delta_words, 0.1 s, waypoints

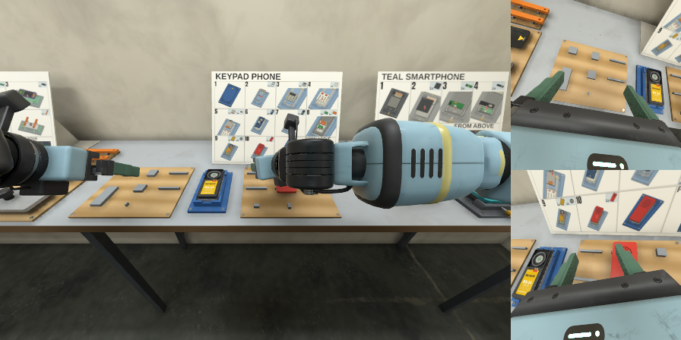R 33 255 385, -23 54 81, 96 0 28, 68. L -312 206 285, 0 67 75, 100 0 1, 110. Base. Head 0 35. Camera 316, 0 58 82, 100 0 0

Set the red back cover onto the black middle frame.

R right 39 down 8 away 1 tipnear 2 cw 14 tipright 1 L right 1 down 1 tipaway 0 B500500500 E499500
